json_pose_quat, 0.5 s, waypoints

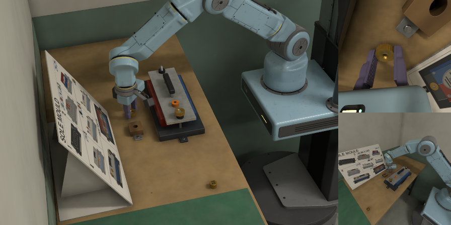R 642 125 17, 1 0 -100, 65 76 1, 29. Base. Camera 808 1521 1106, -16 -77 -62, -97 24 -4
{"arm": {"position": [0.642, 0.125, 0.017], "rotation": [0.006, 0.347, 0.938, 0.003], "gripper": 0.029}, "base": [0.000, 0.000, 0.000]}

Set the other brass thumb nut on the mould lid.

{"arm": {"position": [0.641, 0.125, 0.031], "rotation": [0.006, 0.345, 0.939, 0.003], "gripper": 0.000}}
